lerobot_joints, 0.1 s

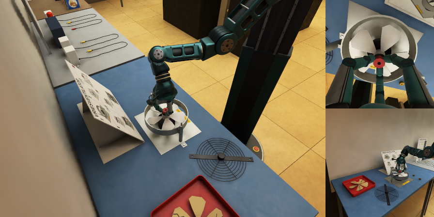R joints 45 34 59 40 -98 86, 466 -284 100, 0 0 -100, -60 -80 1, 24, tips 0 -22 152, 16 9 152, -18 10 153. Torso joints 841. Base. Camera 958 26 717, -58 -38 -72, -52 86 -4
{"j1.pos": 44.5, "j2.pos": 33.9, "j3.pos": 59.4, "j4.pos": 39.6, "j5.pos": -97.5, "j6.pos": 86.0, "grip.pos": 17, "thumb_x.pos": 0.0, "thumb_y.pos": -21.7, "thumb_z.pos": 151.8, "index_x.pos": 16.5, "index_y.pos": 9.5, "index_z.pos": 152.1, "middle_x.pos": -18.0, "middle_y.pos": 10.4, "middle_z.pos": 152.6, "t1.pos": 840.7, "forward.pos": 0.0, "left.pos": 0.0, "turn_left.pos": 0.0}

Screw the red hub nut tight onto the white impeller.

{"j1.pos": 43.9, "j2.pos": 26.5, "j3.pos": 72.4, "j4.pos": 36.5, "j5.pos": -83.2, "j6.pos": 112.9, "grip.pos": 6, "thumb_x.pos": 0.0, "thumb_y.pos": -16.2, "thumb_z.pos": 149.7, "index_x.pos": 8.5, "index_y.pos": 5.0, "index_z.pos": 148.2, "middle_x.pos": -7.7, "middle_y.pos": 4.5, "middle_z.pos": 147.6, "t1.pos": 840.8, "forward.pos": 0.0, "left.pos": 0.0, "turn_left.pos": 0.0}
